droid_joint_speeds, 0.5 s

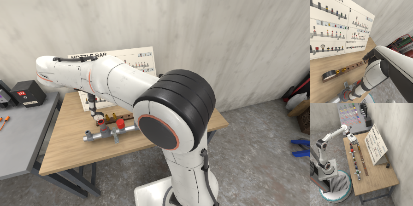R joints -41 11 94 -67 97 72, 545 243 216, 0 0 -100, 61 -79 0, 98, tips 22 -16 175, 22 147 177, 9 61 109, -14 57 94, -31 56 85. Torso joints 430. Base. Camera 20 135 680, 69 -20 -70, -28 -96 0

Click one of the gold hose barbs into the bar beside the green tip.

[0.09, 0.09, -0.09, 0.06, -0.20, -0.12, 0.46, 0.000, 0.037, 0.001, 0.000, -0.037, 0.004, 0.000, 0.000, 0.000, 0.000, 0.000, 0.000, 0.000, 0.000, 0.000, 0.000, 0.000, 0.000, 0.000]
